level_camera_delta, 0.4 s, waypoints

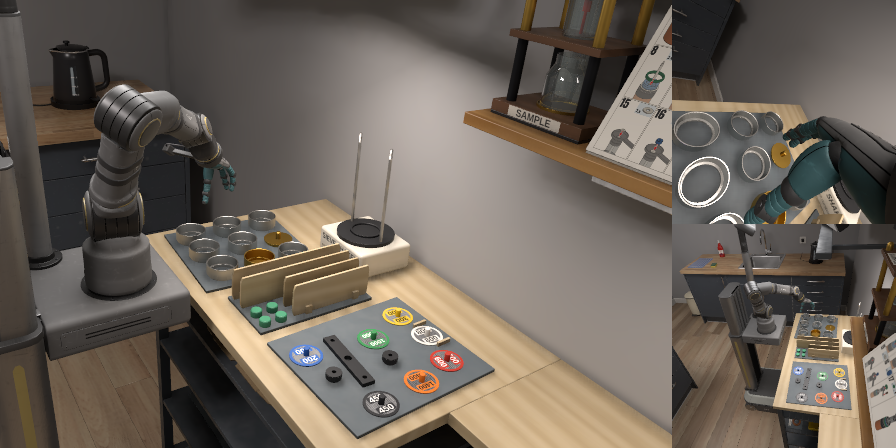R -237 631 1414, 0 100 0, 43 0 90, 81, tips 13 -10 103, 20 89 104, 5 90 105. Base. Camera 1663, 4 44 90, 100 -8 0

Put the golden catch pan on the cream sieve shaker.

R580579481500486500500t500500500i500500500m500500500 B500500500
